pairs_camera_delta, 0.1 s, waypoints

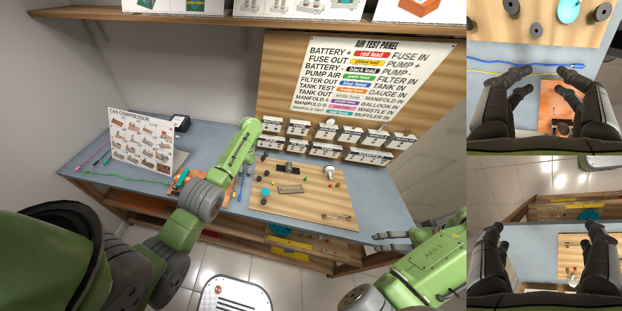R 554 303 524, 11 62 78, -96 -14 24, 126, tips 18 -74 147, 18 74 147, -18 74 147, -18 -74 147. L 59 69 782, -1 67 74, -19 73 -66, 38, tips 18 27 147, 18 -27 147, -18 -27 147, -18 27 147. Base. Camera 741, 0 -67 -74

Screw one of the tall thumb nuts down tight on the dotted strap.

R: position x=+0 y=+0 z=+0 rotation rx=+0.4 ry=+0.0 rz=-0.4 thumb thumb_x=+0 thumb_y=+0 thumb_z=+0 index index_x=+0 index_y=+0 index_z=+0 middle middle_x=+0 middle_y=+0 middle_z=+0 ring ring_x=+0 ring_y=+0 ring_z=+0 | L: position x=+21 y=+2 z=+11 rotation rx=+0.3 ry=-4.2 rz=-5.4 grip=+1 thumb thumb_x=+0 thumb_y=+0 thumb_z=+0 index index_x=+0 index_y=+0 index_z=+0 middle middle_x=+0 middle_y=+0 middle_z=+0 ring ring_x=+0 ring_y=+1 ring_z=+0 | base forward=+0 left=+1 turn_left=+0.0
